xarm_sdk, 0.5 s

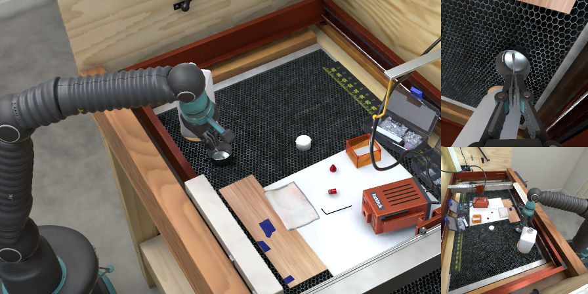R 551 -194 836, 21 16 -97, -94 -26 -24, 1. Camera 135 -1311 1984, 26 67 -70, 89 -45 -10
arm.set_servo_cartesian([550.8, -193.8, 836.2, -165.8, 5.4, -73.3])
arm.set_gripper_position(11)

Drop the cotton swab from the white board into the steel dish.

arm.set_servo_cartesian([551.8, -194.3, 835.5, -165.9, 5.4, -73.4])
arm.set_gripper_position(124)
